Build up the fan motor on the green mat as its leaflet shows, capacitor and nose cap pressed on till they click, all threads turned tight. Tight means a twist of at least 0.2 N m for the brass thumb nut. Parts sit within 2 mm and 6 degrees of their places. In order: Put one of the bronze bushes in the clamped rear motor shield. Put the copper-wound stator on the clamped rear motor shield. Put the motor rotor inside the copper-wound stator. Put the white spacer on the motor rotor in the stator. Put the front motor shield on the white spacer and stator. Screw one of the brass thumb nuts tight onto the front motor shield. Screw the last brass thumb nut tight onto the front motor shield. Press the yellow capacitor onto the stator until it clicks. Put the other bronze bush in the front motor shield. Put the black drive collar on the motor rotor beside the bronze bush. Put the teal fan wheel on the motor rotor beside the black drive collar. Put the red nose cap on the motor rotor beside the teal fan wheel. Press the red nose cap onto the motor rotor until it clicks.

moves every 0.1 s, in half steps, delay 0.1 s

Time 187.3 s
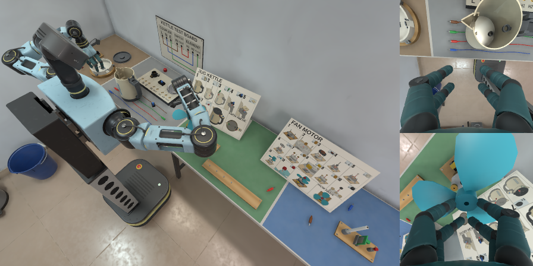C557 R493703414525597506477500597033t519476631i519525631m481510628r481489628e502648338 L346688492508600502578494438046t519531631i519469631m481469631r481531631e279653451

R517564491498504499500
R506542495
R500520497
hold
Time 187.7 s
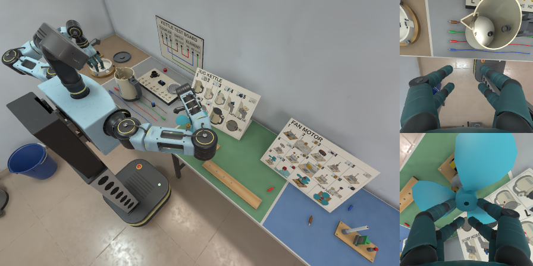C557 R495712413526597505479501598033t519476631i519525631m481510628r481489628e502651337 L346688492508600502578495438046t519531631i519469631m481469631r481531631e279653451

hold
hold
R502508497
R504518498
R502526497
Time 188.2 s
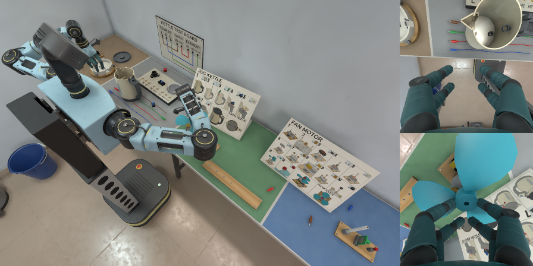C557 R495713413526597505479501598033t519476631i519525631m481510628r481489628e502651337 L346688492508600502578495438046t519531631i519469631m481469631r481531631e279653451

R501526498
R500534497
R497542498
R497542498
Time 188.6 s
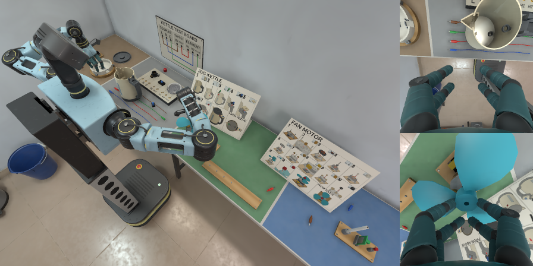C557 R495718413526597505479501598033t519476631i519525631m481510628r481489628e502653338 L346688492508600502578495438046t519531631i519469631m481469631r481531631e279653451

R497532498
R500518497
hold
hold
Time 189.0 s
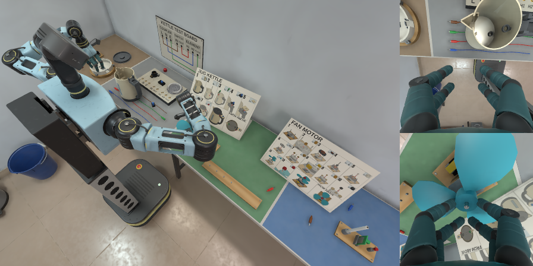C557 R495724413526597505479501598033t519476631i519525631m481510628r481489628e502655338 L346688492508600502578495438046t519531631i519469631m481469631r481531631e279653451

hold
Rt500507499i500488497
Rt500502500i500496499
Rt500499500i500501500m500501500r500499500
Rt500497499i500503500m500503500r500497500
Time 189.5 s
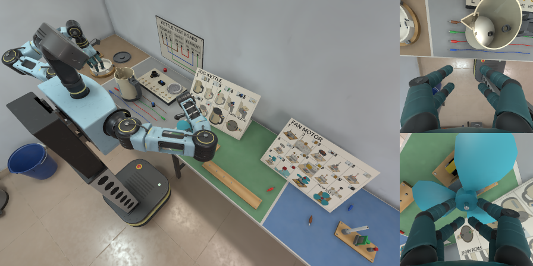C557 R495724413526597505479501598036t519474631i519526631m481511628r481489628e502655338 L346688492508600502578495438046t519531631i519469631m481469631r481531631e279653451

Rt500495500i500505500m500506501r500494501
Rt500491500i500509500m500517503r500484503
Rt500495500i500506500m500517503r500483503
Rt500498500i500502500m500515502r500486502
Rr500492501
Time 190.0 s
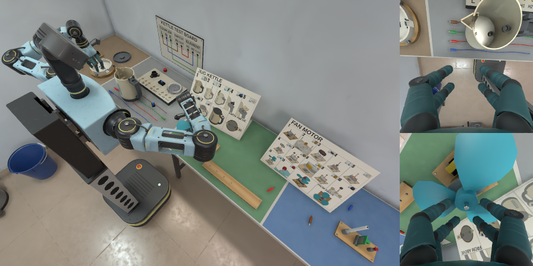C557 R495724413526597505479501598050t519467631i519533631m481525630r481475630e502655338 L346688492508600502578495438046t519531631i519469631m481469631r481531631e279653451

Rr500495501
hold
Rm500502500r500498500
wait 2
R498472499
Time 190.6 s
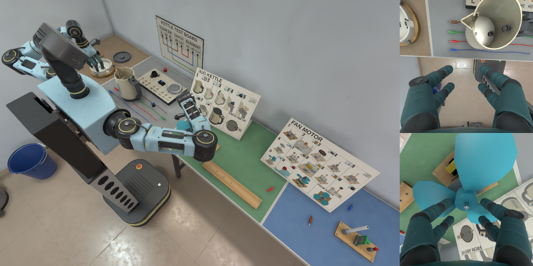C557 R495724413526597505479501598048t519468631i519532631m481532631r481468631e502655338 L346688492508600502578495438046t519531631i519469631m481469631r481531631e279653451

R495444506502498501500
R486426535502488501500e505470526 Le500500503
R474428571500474503500
R461440611498460503500
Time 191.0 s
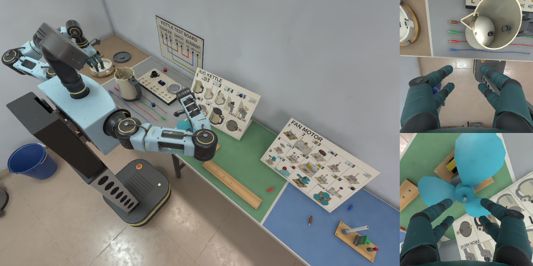C557 R494714416525597507475500597048t519468631i519532631m481532631r481468631e502651342 L346688492508600502578495438046t519531631i519469631m481469631r481531631e279653451

R450452638498450503500
R443468655499444504500
R439480660500442503500
R441494654500444503500e459500640
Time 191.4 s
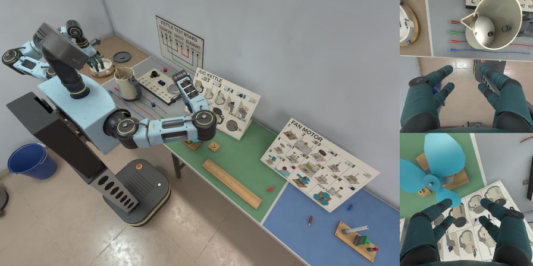C557 R485707441520597511448501585048t519468631i519532631m481532631r481468631e500648366 L346688493508600502578495438046t519531631i519469631m481469631r481531631e279653451

R447506643500448503500e451502624
R459520610502460504500
R473528572503474502500
R488522536504486501500
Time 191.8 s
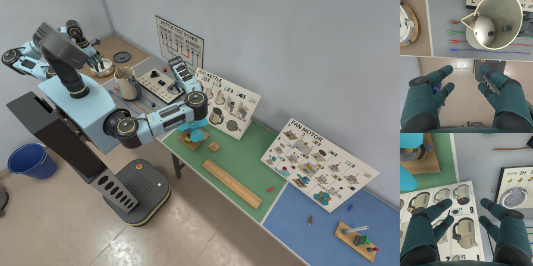C557 R476708465514598514426501567048t519468631i519532631m481532631r481468631e492650385 L346688493508600502578495438046t519531631i519469631m481469631r481531631e279653451

hold
hold
hold
R500500497
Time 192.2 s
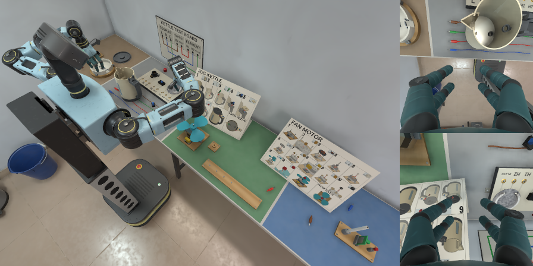C557 R475710468513598516423500564048t519468631i519532631m481532631r481468631e492651386 L346688492508600502578495438046t519531631i519469631m481469631r481531631e279653451

hold
B502504500
B504511499
B507520499
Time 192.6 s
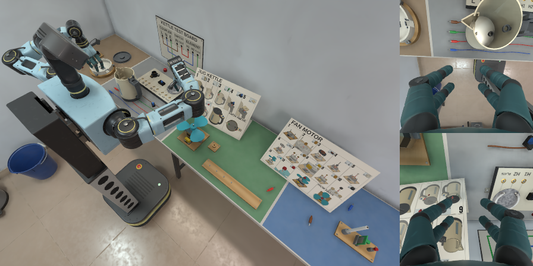C557 R475710468513598517423499564048t519468631i519532631m481532631r481468631e490651388 L345688493508600502578495438046t519531631i519469631m481469631r481531631e278653453

B510527499
B512534499
B515541498
B517548498
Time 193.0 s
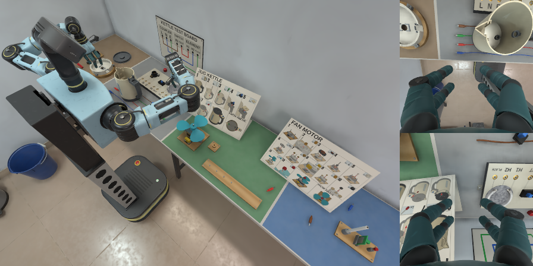C557 R468711480513598517423499564048t519468631i519532631m481532631r481468631e483651400 L339688505508600502578495438046t519531631i519469631m481469631r481531631e271653466

B519553498
B520556498
B522560497
B523562497
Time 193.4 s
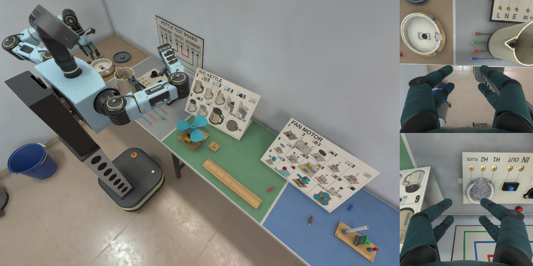C557 R456711500513598516424499565048t519468631i519532631m481532631r481468631e470651421 L327688526508600502578495437046t519531631i519469631m481469631r481531631e258653489

B523564497
B523564498
B523563497
B522561497
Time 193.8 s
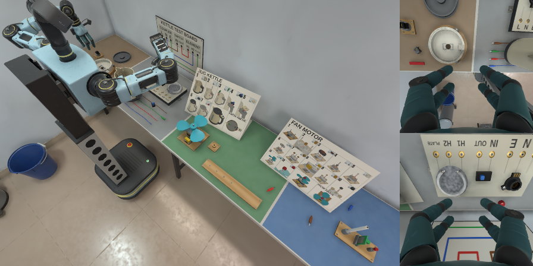C557 R442711525513598516424500565048t519468631i519532631m481532631r481468631e455651446 L313688552508600501577494437046t519531631i519469631m481469631r481531631e244653515

B521559497
B520555498
B518550498
B516544498
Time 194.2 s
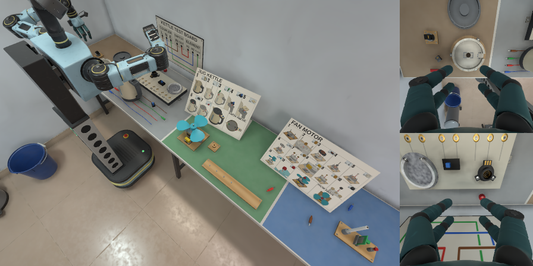C557 R430711547514598516425500566048t519468631i519532631m481532631r481468631e443651467 L301688575508600501577494436046t519531631i519469631m481469631r481531631e232653538

B514538499
B511531499
B508524499
B506516499
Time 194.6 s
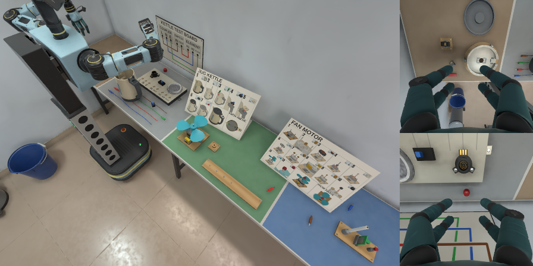C557 R422711561514598516425500566048t519468631i519532631m481532631r481468631e436651479 L294688590508600501576494436046t519531631i519469631m481469631r481531631e225653551

B503507500
hold
hold
hold
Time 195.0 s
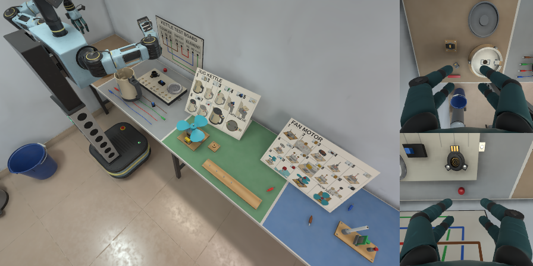C557 R421711563513598516425499566048t519468631i519532631m481532631r481468631e435651481 L292688592508600501576495436046t519531631i519469631m481469631r481531631e225653553

hold
R513512510t500502500i500497500m500498501r500502500
R529528517t500504499i500493499m500494500r500506499
R548562529t500515497i500478494m500478495r500522495
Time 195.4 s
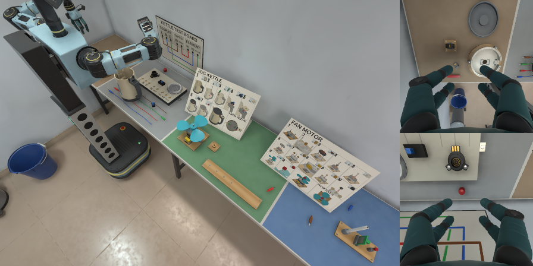C557 R422712564514598516425500566046t519469631i519531631m481531631r481468631e434652482 L292688592508600501576494436046t519531631i519469631m481469631r481531631e225653553

R559594535t500505499i500493499m500493499r500507499
R559620535t500499501i500503501m500503501r500498501
R548626529500500497500m500509502
R529608517
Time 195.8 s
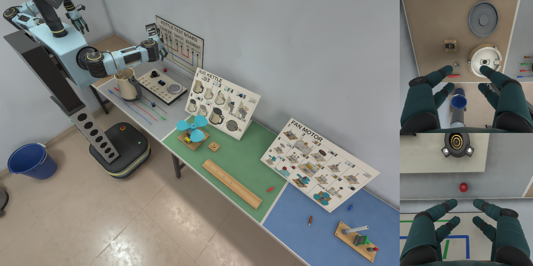C557 R432728571513598515425500566032t519474630i519523630m481523630r481477630e429662488 L292688592508600502576495436046t519531631i519469631m481469631r481531631e225653553

R515580507
R506546499
Rr500499500e495504504
hold
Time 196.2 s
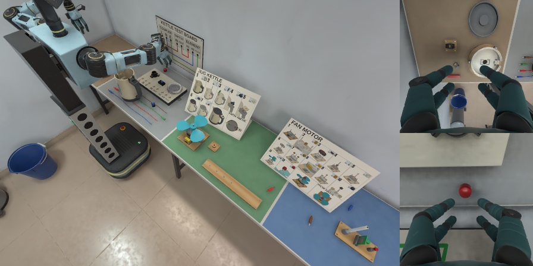C557 R434742573514598515425501566039t519472631i519528631m481527631r481473631e426667490 L292688592508600501576495436046t519531631i519469631m481469631r481531631e225653553

hold
hold
R501512496502498501500
R502528497
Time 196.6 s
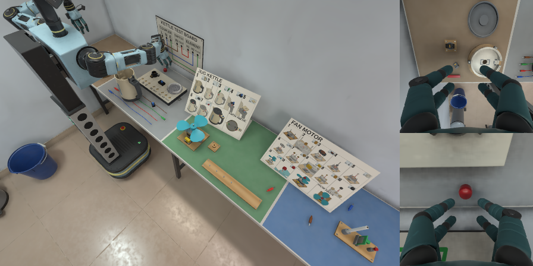C557 R434742573514598515425501566039t519472631i519528631m481527631r481472631e426667490 L292688592508600501576495436046t519531631i519469631m481469631r481531631e225653553

R502536497
R501534496
R500528497
R500526497
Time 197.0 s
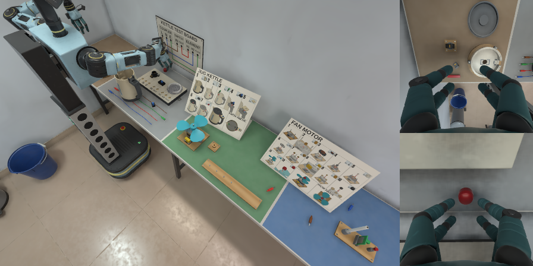C557 R435748573513598516424500565039t519472631i519528631m481527631r481472631e424670491 L292688592508600501576495436046t519531631i519469631m481469631r481531631e225653553

R500516497
hold
hold
R500500497
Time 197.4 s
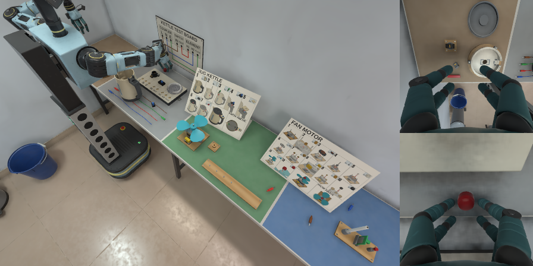C557 R435751573514598516424500565039t519472631i519528631m481527631r481472631e423671491 L292688592508600501576495436046t519531631i519469631m481469631r481531631e225653553

hold
Rt500505500i500495500m500495500r500506500
Rm500491500r500510500
Rt500505500i500495500m500496500r500505500
Rt500505500i500495500m500496500r500505500
Rt500505500i500495500m500496500r500503500
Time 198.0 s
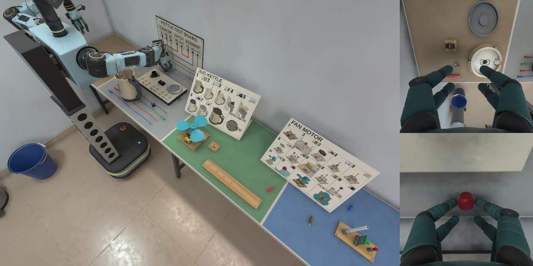C557 R435751573514598516424500565029t519477631i519523631m481522631r481479631e423671492 L292688592508600501576495436046t519531631i519469631m481469631r481531631e225653553

Rt500502499i500496499r500504499
Rt500505498i500492497m500493498r500508498
Ri500490496m500492497r500509497
Rt500507498i500489497m500492497r500508497
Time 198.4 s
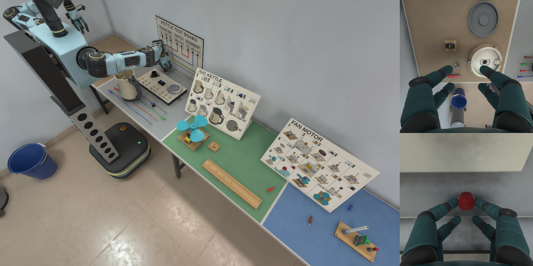C557 R435751573514598516424500565025t519479631i519521631m481516630r481484630e423671492 L292688592508600501576495436046t519531631i519469631m481469631r481531631e225653553

hold
Rr500502499
Rm500499500r500501500
hold
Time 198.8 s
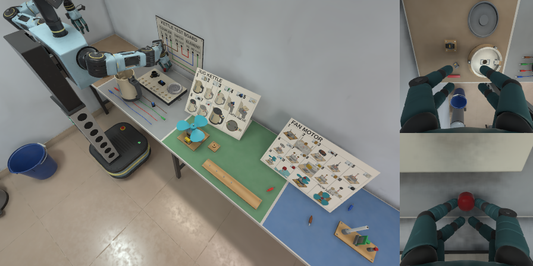C557 R435751573514598516424500565024t519480631i519521631m481510628r481490628e423671492 L292688592508600501576495436046t519531631i519469631m481469631r481531631e225653553

hold
hold
hold
R501498496
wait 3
R500468497
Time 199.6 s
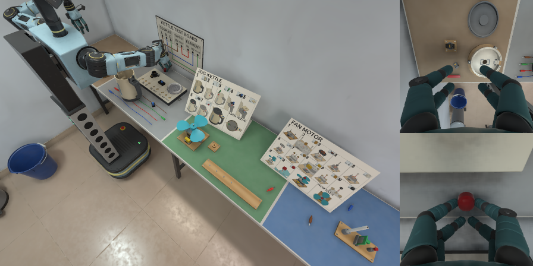C557 R435751572514598516424500565024t519480631i519521631m481510628r481491628e423671491 L292688592508600501576495436046t519531631i519469631m481469631r481531631e225653553

R500440493
R507424470500506500500
R516428439500510500500e558454441
R527434398500518500500
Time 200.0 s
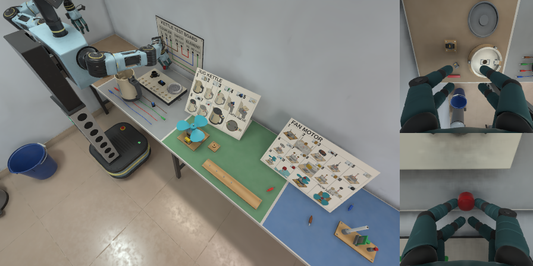C557 R435742570514598516425500567024t519480631i519521631m481510628r481491628e430665486 L292688592508600501576494436046t519531631i519469631m481469631r481531631e225653553

R537440362499522502500
R541446337499526502500
R544452330499528502500
R544458327499530502500e531470340
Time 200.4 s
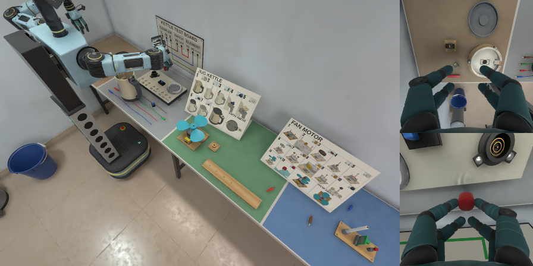C557 R442731547516598515435499576024t519480631i519521631m481510628r481491628e442658461 L292688592508600501576494436046t519531631i519469631m481469631r481531631e225653553

R545462328498530503500e513474341
R548466328496530502500e495478341
R550468329496530502500e479482343
R553470332497530500500
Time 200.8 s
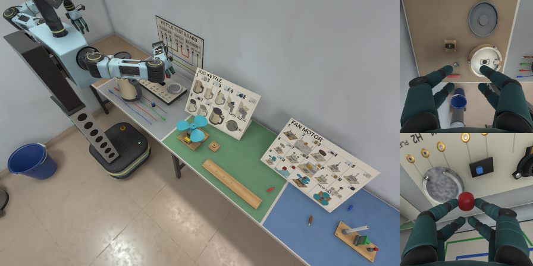C557 R450725517518598512449499586024t519480631i519521631m481510628r481491628e443654432 L292688592508600501576494436046t519531631i519469631m481469631r481531631e225653553

R553472334499530502500
R555474336499530502500
R556474337497532500500
R559476339497532500500
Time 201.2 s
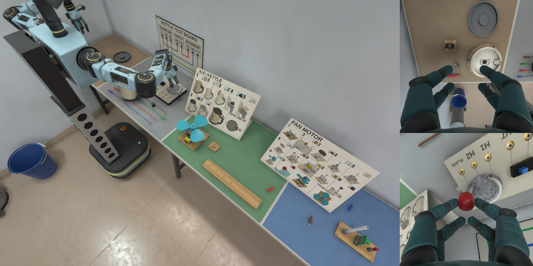C557 R460720488519598509465498594024t519480631i519521631m481510628r481491628e432653407 L292688592508600501576494436046t519531631i519469631m481469631r481531631e225653553

R561478343497532500500
R565478346497530500500e424502427
R565480346497530500500e430504440
R568482348497530500500e439506451
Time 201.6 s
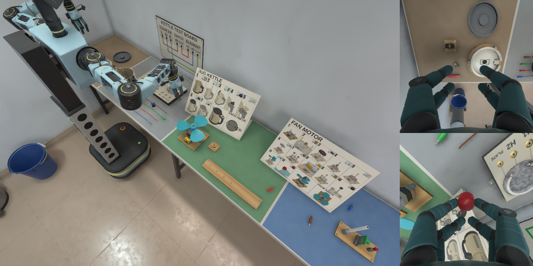C557 R471716461520598505483499599024t519480631i519521631m481510628r481491628e419653392 L292688592508600501576495436046t519531631i519469631m481469631r481531631e225653553

R568484348497532500500e453504466
R571486350498532499500e467502477
R571488353498530499500e478500486
R569492359498528499500e488502493
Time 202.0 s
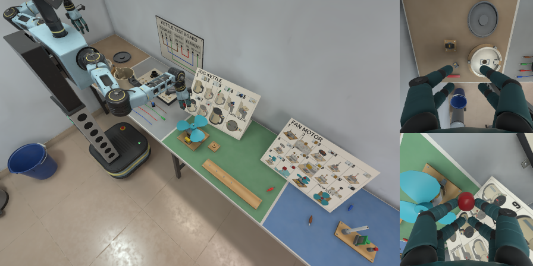C557 R484713435520598501502499600024t519480631i519521631m481510628r481491628e412653388 L292688592508600501576495436046t519531631i519469631m481469631r481531631e225653553

R564498370498526499500e500502500
R549506399498522499500e505504504
R536512429498516499500e506502505
R519510462
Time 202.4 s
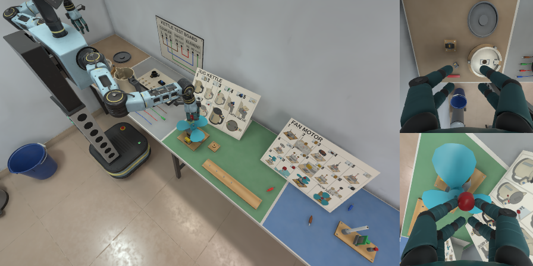C557 R494713414520598498516499599024t519480631i519521631m481510628r481491628e413654388 L292688592508600502576495436046t519531631i519469631m481469631r481531631e225653553

R509504482
hold
hold
hold
